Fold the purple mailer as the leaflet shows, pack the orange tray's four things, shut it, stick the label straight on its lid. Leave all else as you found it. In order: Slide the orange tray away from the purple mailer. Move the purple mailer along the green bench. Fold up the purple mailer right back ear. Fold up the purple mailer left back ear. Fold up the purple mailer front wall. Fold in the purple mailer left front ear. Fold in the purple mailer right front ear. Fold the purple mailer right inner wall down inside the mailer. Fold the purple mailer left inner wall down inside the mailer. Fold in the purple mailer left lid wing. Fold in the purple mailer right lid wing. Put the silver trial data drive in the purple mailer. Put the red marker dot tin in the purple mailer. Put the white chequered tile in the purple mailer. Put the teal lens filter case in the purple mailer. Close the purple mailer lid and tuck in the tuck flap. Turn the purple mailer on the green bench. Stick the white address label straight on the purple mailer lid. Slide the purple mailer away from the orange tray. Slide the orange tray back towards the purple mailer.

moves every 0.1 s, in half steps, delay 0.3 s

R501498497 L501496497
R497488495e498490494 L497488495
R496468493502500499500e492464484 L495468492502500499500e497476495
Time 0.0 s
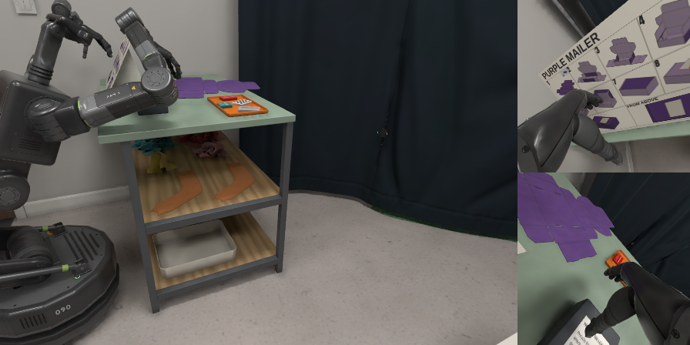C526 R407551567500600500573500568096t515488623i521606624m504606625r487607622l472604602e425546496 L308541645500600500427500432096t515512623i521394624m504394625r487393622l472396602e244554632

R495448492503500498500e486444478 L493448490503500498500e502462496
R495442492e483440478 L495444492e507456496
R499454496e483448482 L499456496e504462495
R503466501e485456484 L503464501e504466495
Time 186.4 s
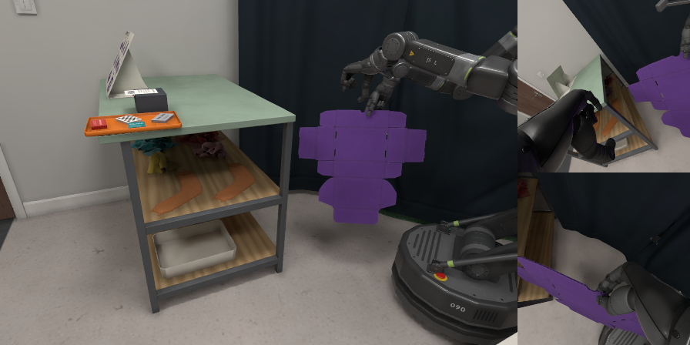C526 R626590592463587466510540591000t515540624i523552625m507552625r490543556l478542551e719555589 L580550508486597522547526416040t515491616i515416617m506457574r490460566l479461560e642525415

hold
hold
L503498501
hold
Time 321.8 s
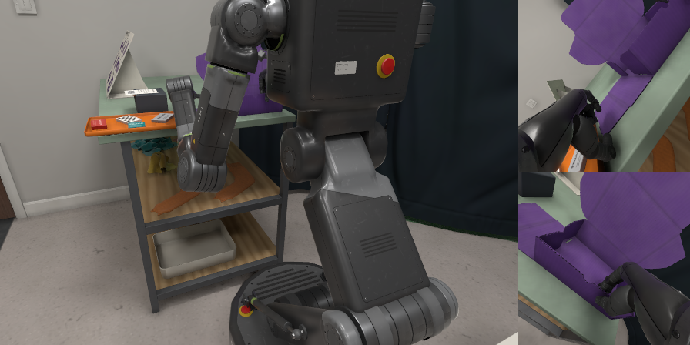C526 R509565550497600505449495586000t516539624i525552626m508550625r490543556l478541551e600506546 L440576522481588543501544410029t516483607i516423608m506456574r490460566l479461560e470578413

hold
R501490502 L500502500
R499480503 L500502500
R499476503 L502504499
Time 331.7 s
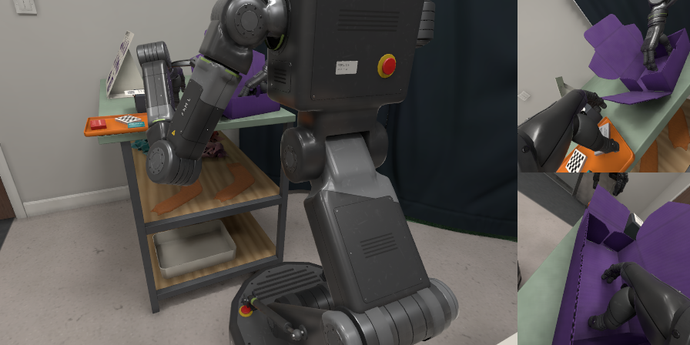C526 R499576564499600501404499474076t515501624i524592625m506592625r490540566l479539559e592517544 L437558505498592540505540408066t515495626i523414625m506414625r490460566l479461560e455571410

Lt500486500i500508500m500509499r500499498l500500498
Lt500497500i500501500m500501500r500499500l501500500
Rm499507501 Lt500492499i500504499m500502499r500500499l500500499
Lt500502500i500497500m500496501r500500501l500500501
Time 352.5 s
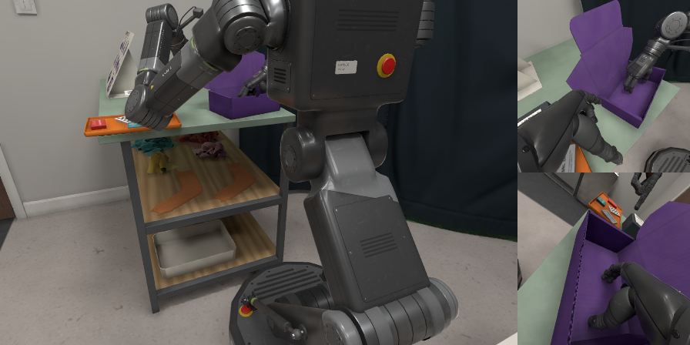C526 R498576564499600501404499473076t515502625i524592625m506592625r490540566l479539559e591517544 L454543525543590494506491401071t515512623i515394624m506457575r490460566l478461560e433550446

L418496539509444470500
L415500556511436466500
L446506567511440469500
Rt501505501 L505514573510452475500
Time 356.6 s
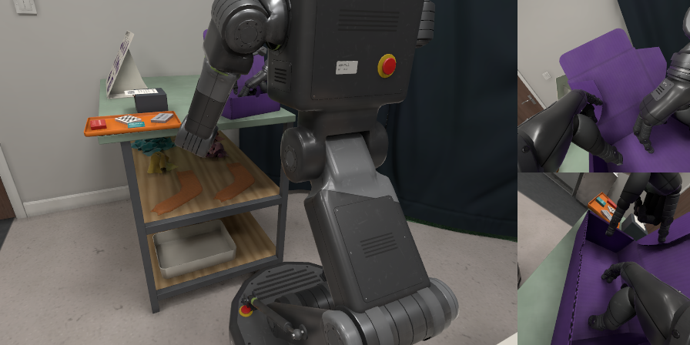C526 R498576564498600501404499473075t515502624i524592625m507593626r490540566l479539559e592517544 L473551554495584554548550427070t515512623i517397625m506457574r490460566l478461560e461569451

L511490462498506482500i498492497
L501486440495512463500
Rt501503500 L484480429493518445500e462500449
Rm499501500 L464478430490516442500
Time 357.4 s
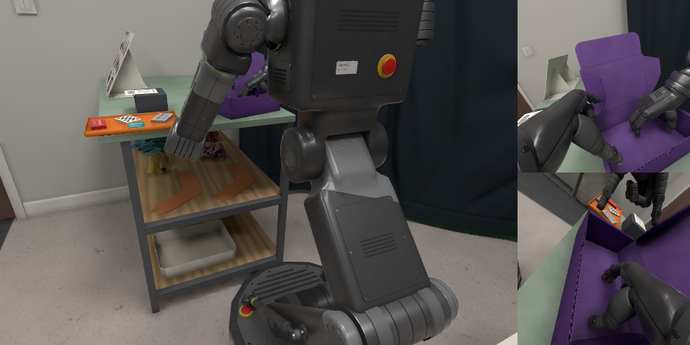C526 R498576564499600501404499473075t515502624i524592625m506593625r490540566l479539559e592517544 L471547540530581550553529420074t515512623i515390622m506457574r490460566l478461560e454569441

Rm500502502
L501500502497502499500
Rt501505501
Rt501505501
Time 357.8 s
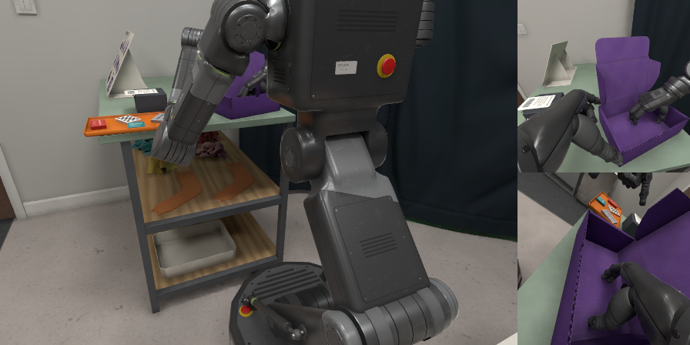C526 R498576564499600501404499473076t515501624i524592625m506592625r490540566l479539559e591517544 L468543528542578546554519418072t515512623i515394624m506457574r490460566l478461560e450569433

hold
hold
L498500504
hold
Rm499502501
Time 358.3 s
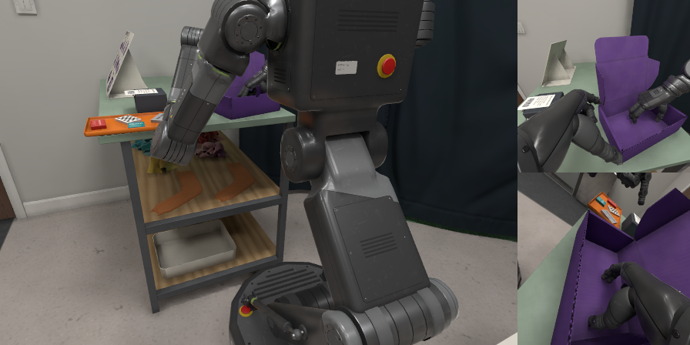C526 R498576564499600501404499474076t515502624i524592625m507593625r490540566l479539559e592517544 L468543528543578545554518418072t515512623i515394623m506457574r490460566l478461560e450568433

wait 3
R506522498
R506502498
R506474498496504498500t502501500i500503500m499504501
R507426496482522502500t501492500i500507500m500509500e526460507
R510382493470542505500t499484498i500509500m501512499 L508498497499504503500t500493501i500508502
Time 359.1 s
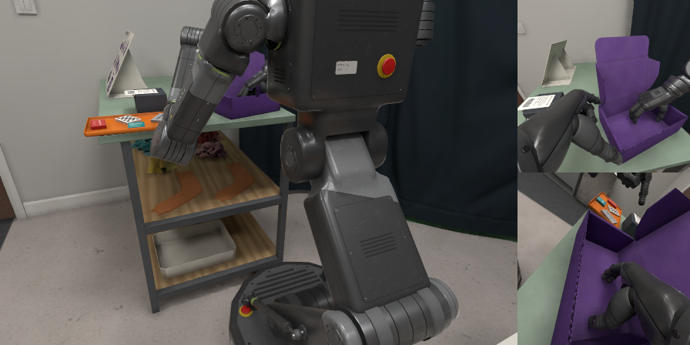C526 R498576564499600501404499473075t515502625i524592625m506593625r490540566l479539559e592517544 L467543528543578545554518418072t515512623i515394623m506457574r490460566l478461560e450568433

R522370493464552507500t499485498i500507500 L542502501497524517500t500491501i500510502
R531380499462554508500 L575508513490546533500t500492501i500509501
R560418530461554509500i500504499m500501500 L583510543486558540500t500494500i500506500
R588458562459552507500e584492486 L573510571486560540500t500498500i500501500
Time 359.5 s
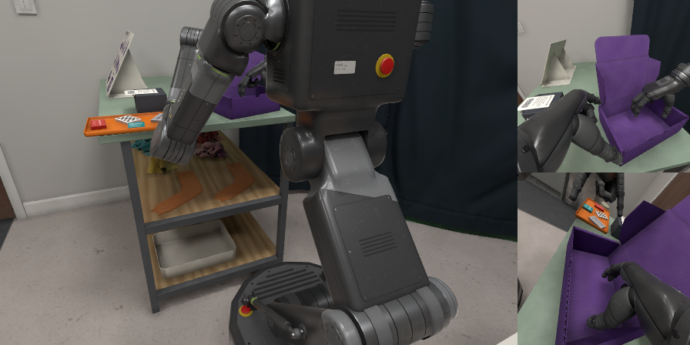C526 R500559563496599486400495494093t516494624i524600625m506604626r490540566l479539559e600507546 L468544528543580543551518416066t515508624i515398625m506457574r490460566l478461560e449567435

R607482578459552507500e583500481 L564520583486560540500t500489501i500510501m500500499r500499499l500500499
R604486585459554507500e572506479 L555534581487560542500t500498500i500502500m500500501r500499500l501500500
R577494595461552506500e533512488 L531560561489560541500t500492501i500508501m500500499r500500499l501500499
R541498610464550507500e484510505 L507584541489556538500t500503499i500497499m500500501r500500501l501500500
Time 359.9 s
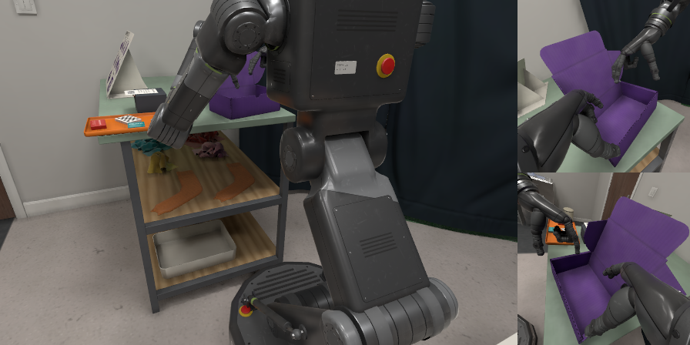C526 R511544568482592466405493530096t515488623i524605624m506607625r490540566l479539559e612505544 L483546536533592522513519403055t516501624i515406625m506457574r490460566l478461560e445560449

R502504609470542505500e442508517 L492598524491542527500
R479508602476532504500e409506522 L487600516495528518500
R448510556487520502500 L488580508498514511500i500498500
R417514494 L496552501501506504500
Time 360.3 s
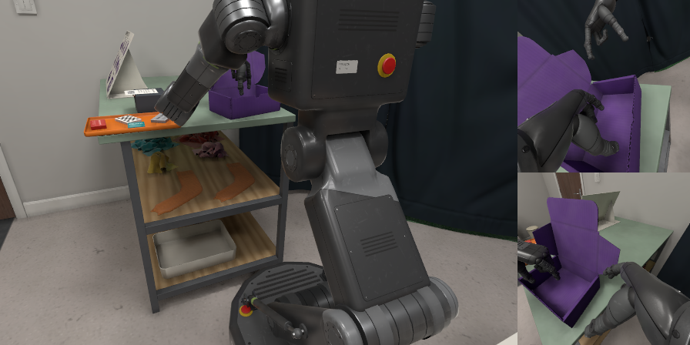C526 R527542589461578452424502565096t515488623i524605624m506607625r490540566l479539559e620506542 L489559549509600503466506406045t516495625i515412626m506457574r490460566l479461559e446551465

R427510469 L501530497
R465502480 L499526496
L499528496
hold
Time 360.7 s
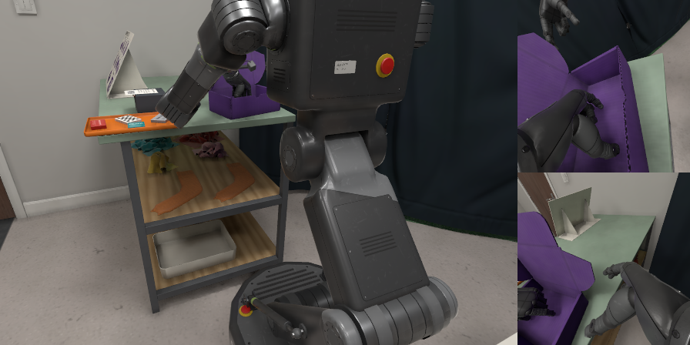C526 R517544601451571450435509576096t515488623i524605624m506607625r490540566l479539559e605507546 L487576552500600499453499412052t516499624i515408625m506457574r490460566l479461559e447553464

L498530497t500499501
hold
Li501498500
hold
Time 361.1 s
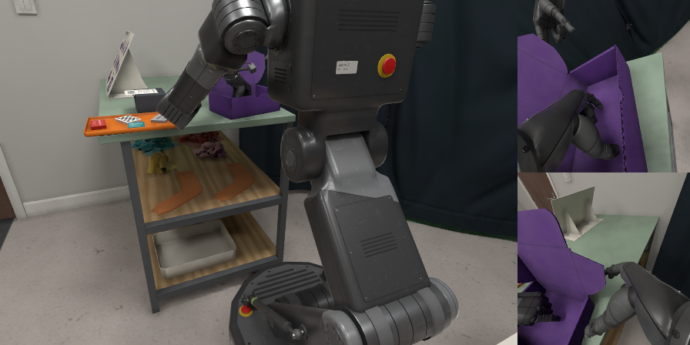C526 R513545599451572450435509576096t515488623i524605624m506607625r490540566l479539559e603508546 L487576552500600501453501412052t515500624i514408625m506457574r490460566l479461559e447553464

Lt500497501
R496498501 Li501497500
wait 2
R498500501 Lt499497500i501496500
hold
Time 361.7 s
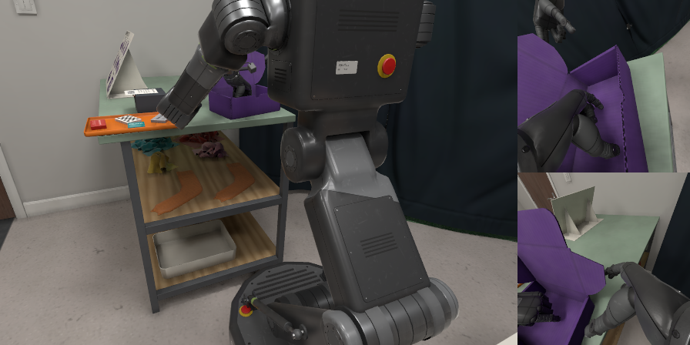C526 R512545599451572450435508576096t515488623i524605624m506607625r490540566l479539559e602508546 L487576552500600501453500412052t515500624i515409625m506457574r490460566l479461559e447553464

Lt499496500
L498530494i501496500
Li501496500
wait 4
Lt499496501i501495499
hold
R504500495
R517498482
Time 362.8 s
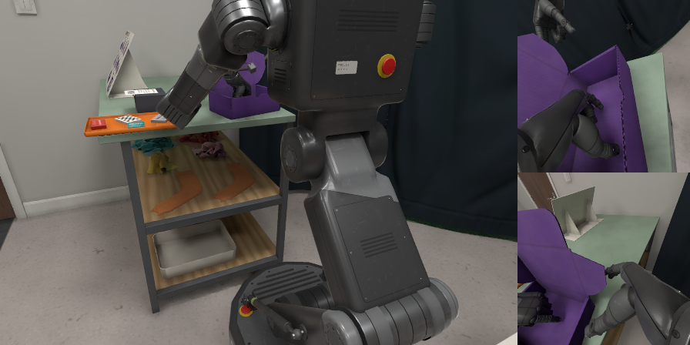C526 R512545599451572450435508576096t515488623i524605624m506607625r490540566l479539559e602508546 L487576552500600501453501412052t515499624i515408626m506457574r490460566l479461559e447554464

R527498468502500503500 Li501499500
R533498459507500507500
R531498453510498508500e578502480 Lt499495500
R525498450511496510500e569502478 Li501500500
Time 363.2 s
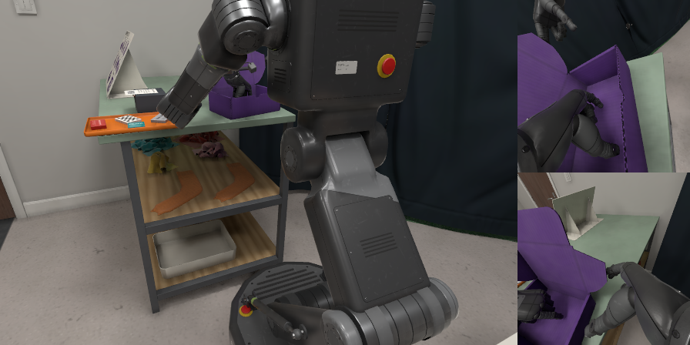C526 R515545596451572451435508576096t515488623i524605624m506607625r490540566l479539559e606508545 L487576552500600500453500412053t515500625i515405625m506457574r490460566l479461559e447553464

R514498448513496508500e559500480 Li500501500
R503498450518496505500
R491498451521496503500 Lt500494501
R481500453520496501500i501497501 Lt500493501i500502501
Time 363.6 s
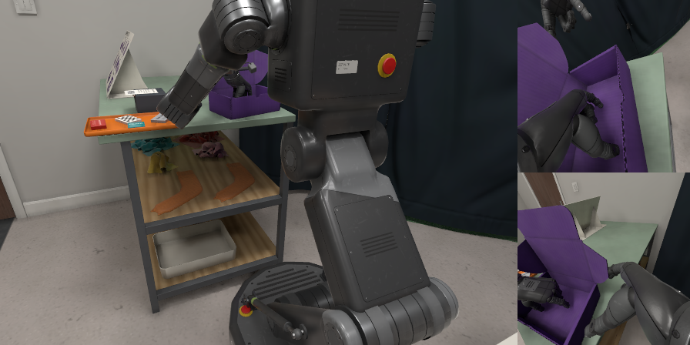C526 R521545586447572456434498575096t515488623i523607623m506607625r490540566l479539559e621509542 L487576552500600500453500412054t515500624i515405625m506457574r490460566l479461559e447553464

R474502457521498503500i502497501
R466506463522500505500i502496501
R462508468524502503500e493476504 Li501503501
R462508475524502501500i503495502e482470509 Lt501492501
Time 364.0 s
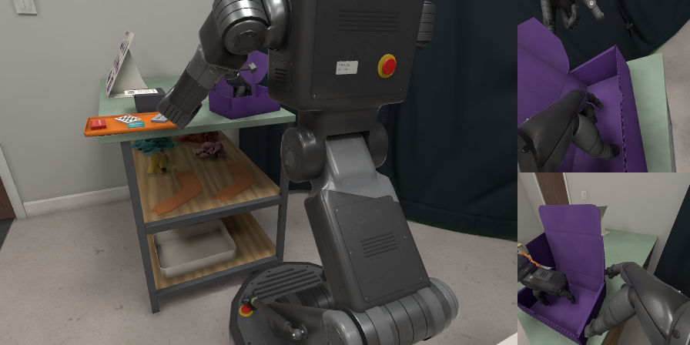C526 R518545576446578468433484573096t515488623i522607623m506607625r490540566l479539559e630507539 L488576552500600500453500412054t514500624i515406625m506457574r490460566l479461559e447554464

R464508481523502499500i503495502e484488508
R464510485524502496500i502494502e483526507 Lt501493501
R458512491528506496500i501495501e476562504 Lt501492501i501507501m500500498r500500498l500500499
R451514499536510496500 Lt501488501i501511501m500500497r500500497l500500497
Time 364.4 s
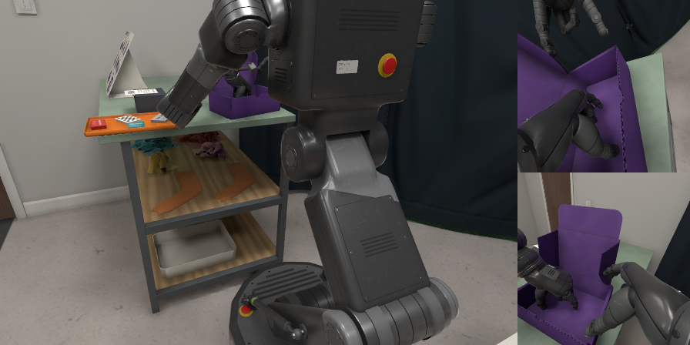C526 R511547571444581483435470570096t515488623i524603625m506607625r490540566l479539559e627503540 L487576552500600500453500412053t514500624i515406625m506457574r490460566l479461559e447553464

R448516508540514495500i500497501 Lt501485501i501514501m500500497
R449516514537516495500i500502500 Lt501484501m500500497r500500497
R461510521522512497500i499507499 Lm500500497r500500497l501500498
R473504525509504499500i499508498 Lm500500497l501499498
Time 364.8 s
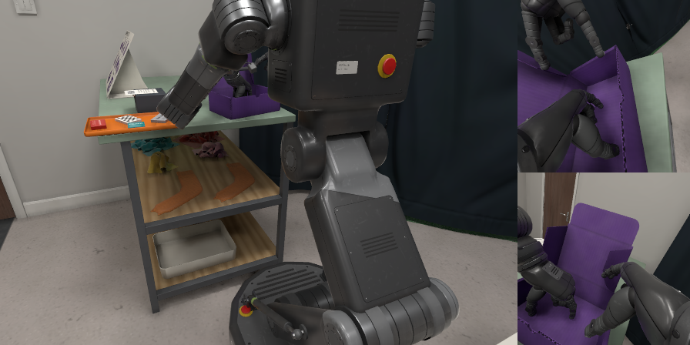C526 R504549570446584502438458566096t515488623i525597626m506606625r490540566l479539559e623513540 L488576552500600501453500412053t514500624i515406626m506457572r490460564l479461558e447553464

R486502519m501503499 Lt501486501i501512501m500500497r500500497l501499498
R497500507m500505499 Li501511501m500500497r500500497l500500498
R514498493493498500500 Lt501487501i501510501m500500497l500500498
R528494481484494501500i500501500m500506499 Lm500500497r500499497l500500498
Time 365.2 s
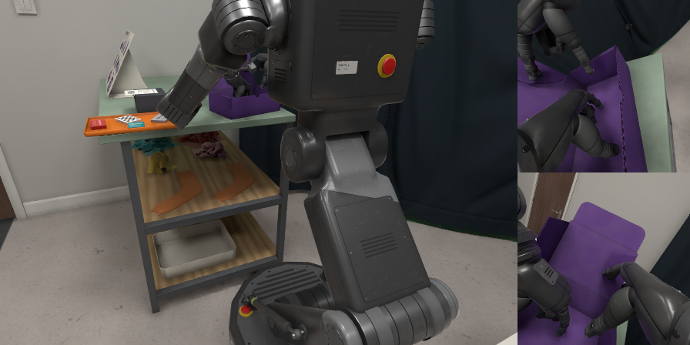C526 R497550574448584517441450563096t515488623i524604625m506603626r490540566l479539559e615522541 L487576552500600501453500412052t514499624i515408626m506457569r490460561l479460555e447553464

R539492486475490502500m500505499 Lm500500497l500499498
R543492493469488504500 Li501511501m500499498
R545488499464488504500m500499500e540422500 Lt501486501r499499499
R544488505465490501500i500502499m500497501e531418499 Lt501485500i501512500m500498499l500499499
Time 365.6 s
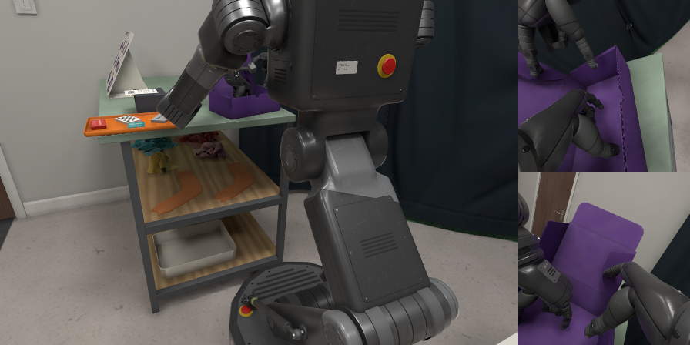C526 R501549572447584510439454565096t515488623i524605625m506608625r490540566l479539559e618520540 L487576552500600501453500412052t515499624i515408626m506457565r491460558l479460552e447553464

R539488515469494501500e522434497 Lt501484500i501513500r499499499
R533490521471496500500i501503499e514468496 Lr500498499
R531492522473496499500i501503499 Lt501487501i501510501
R534490516478496500500 Lt501491501i501506501
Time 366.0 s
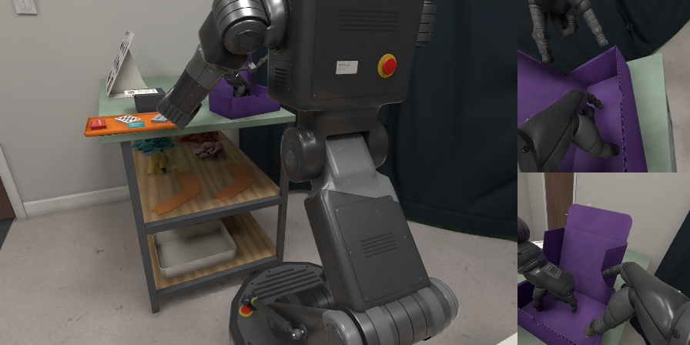C526 R510547571445582485435469569096t515488623i523603625m506607625r490540566l479539559e626506540 L487576552500600501453501412053t514499624i515409626m506455563r490459557l478459551e447553464

R546492501487496499500i500501500e534524482 Lt500493501i500504501m500501501r500500501l500500501
R551488493e547512476 Lt500495500i500502500m500501503r500501502l500501502
R532494494 Li500501500m500501504r500501503l501501503
Lt501496501m500501504r500501504l501501503
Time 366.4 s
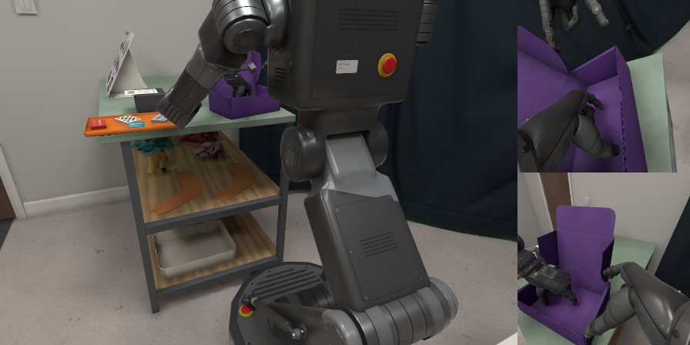C526 R518545574445578470433481572096t515488623i524606624m506607625r490540566l479539559e630504539 L487576552500600501453501412053t515500624i515410626m506454563r490457556l478458551e447553463

R496500501 Li501500500m500501504l501501503
Lt501497501m500501503r500501503l500501503
Lm500500503r500501503
Li500499500l500500502
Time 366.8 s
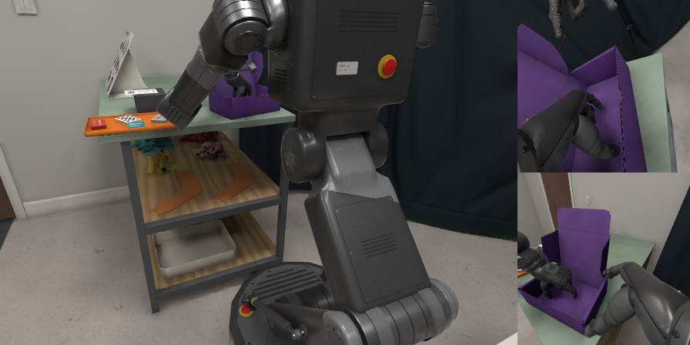C526 R524544572446578469433481572096t515488623i524604625m506607625r490540566l479539559e636505535 L488576552500600501453501412052t514500624i515410625m506456567r490458560l479459554e447554464

R496502501 Lm500500502
Lt501498500m500500502r500500501
Lr500500501l501501501
hold
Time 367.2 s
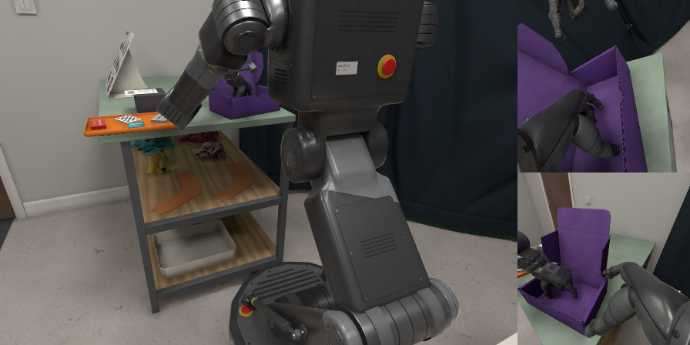C526 R524544572446578469433482572096t515488623i524604625m506607625r490540566l479539559e636505535 L488576552500600501453501412052t514500624i515410625m506456570r490459563l478460557e447554464

Lm500500501r500500501
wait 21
L495500496
L496468493
L502422489l500500501
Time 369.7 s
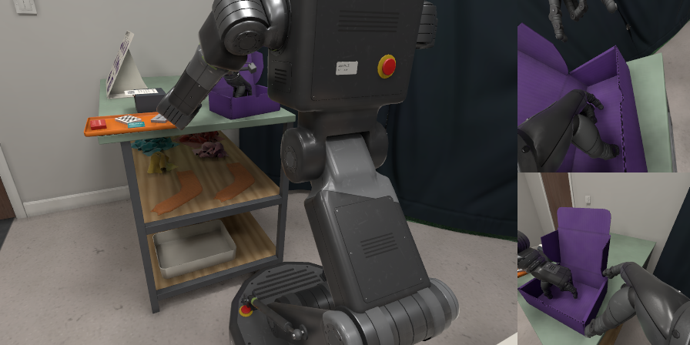C526 R524544572446578469433482572096t515488623i524604625m506607625r490540566l479539559e636505536 L488576552500600501453501412052t514500624i515410625m506457573r490460565l479461558e447554464

L507390478t500501500i500499500m500500501r500500502
L500390457l500500501
L487404437500498500500m500500501r500500501
L465436418502494499500
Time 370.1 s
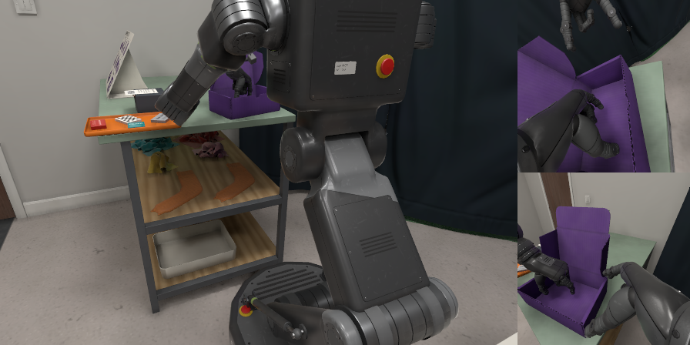C526 R523544573446578469433482572096t515488623i524604625m506607625r490540566l479539559e636505536 L488566551500600500453500412050t515498624i515409625m506457573r490459565l479461559e446551466

L444464408503490498500
L420482414503486498500
L403486429505484497500
L393490446507482496500
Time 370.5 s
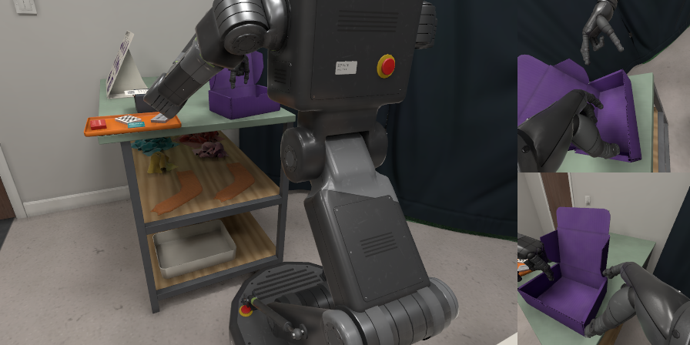C526 R524544573446578469433482572096t515488623i524604625m506607625r490540566l479539559e636505535 L483549537500600502456502410052t515499624i515408625m506457574r490460566l479461559e439546464

L387490455508482497500e465492403
L385490460506482498500
L387490462506480498500
R502500499 L387490459506480498500
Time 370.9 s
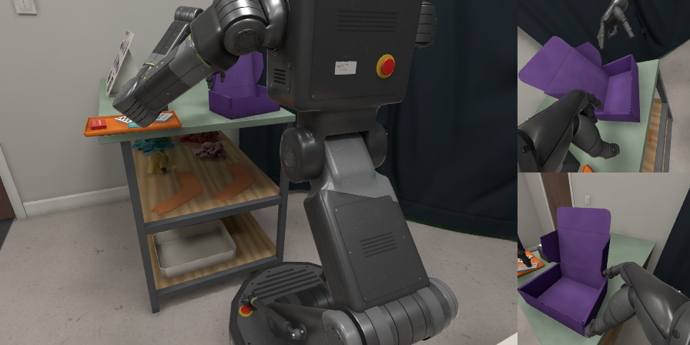C526 R523544573446578469433482572096t515488623i524604625m506607625r490540566l479539559e636505535 L463546523502600507467507406052t515499624i515408625m506457574r490460566l479461559e428546444

L387490459508482497500
L388490461509482499500e494488432
L395490464507482500500
L437492477504488499500
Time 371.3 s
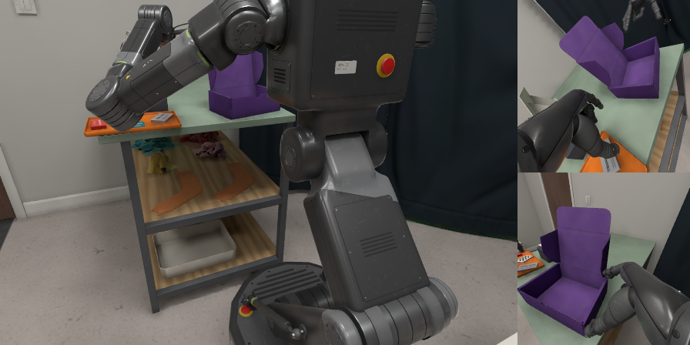C526 R523544573446578469433482572096t515488623i524604625m506607625r490540566l479539559e636505535 L438544515502599512481513403052t515499624i515408625m506457574r490460566l479461559e422542424

L477496491
hold
hold
hold
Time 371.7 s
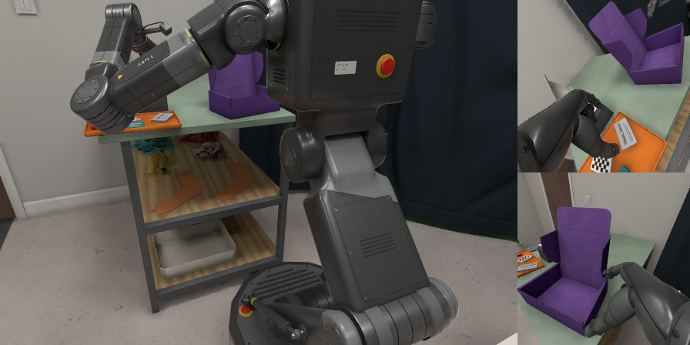C526 R523544573446578469433482572096t515488623i524604625m506607625r490540566l479539559e636505536 L421542509502598517491518402052t515499624i515408625m506457574r490460566l479461559e422540413

hold
L502498496
L504496495
hold
hold
